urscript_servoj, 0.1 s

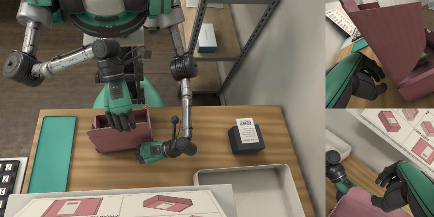R joints 83 13 -62 104 32 -96 68, 527 77 1097, 24 12 -96, 97 7 24, 27, tips 15 26 124, 21 68 125, 4 68 125, -12 68 122, -27 70 109. L joints 56 17 -27 53 82 -92 -71, 558 110 845, -19 -23 -96, -7 97 -22, 10, tips 15 -34 124, 21 -59 125, 4 -59 125, -13 -60 122, -28 -62 109. Torso joints 251. Base. Camera 776 121 1696, -42 9 -90, 10 99 5
servoj([1.4441, 0.2192, -1.0792, 1.8075, 0.5560, -1.6791, 1.1785]) # right
rq_move(183) # right
set_thumb([0.015, 0.026, 0.124]) # right
set_index([0.021, 0.068, 0.125]) # right
set_middle([0.004, 0.068, 0.125]) # right
set_ring([-0.012, 0.068, 0.122]) # right
set_little([-0.027, 0.070, 0.109]) # right
servoj([0.9720, 0.3034, -0.4721, 0.9183, 1.4320, -1.6006, -1.2309]) # left
rq_move(228) # left
set_thumb([0.015, -0.034, 0.124]) # left
set_index([0.021, -0.059, 0.125]) # left
set_middle([0.004, -0.059, 0.125]) # left
set_ring([-0.013, -0.060, 0.122]) # left
set_little([-0.028, -0.062, 0.109]) # left
set_torso([0.251])
set_base([0.000, 0.000, 0.0000])

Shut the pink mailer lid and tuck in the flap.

servoj([1.4215, 0.2271, -1.0870, 1.8132, 0.5449, -1.6647, 1.1848]) # right
servoj([0.9532, 0.3112, -0.4696, 0.9460, 1.4331, -1.5981, -1.2226]) # left
set_index([0.021, -0.060, 0.125]) # left
set_ring([-0.013, -0.061, 0.122]) # left
set_base([0.000, 0.000, 0.0001])
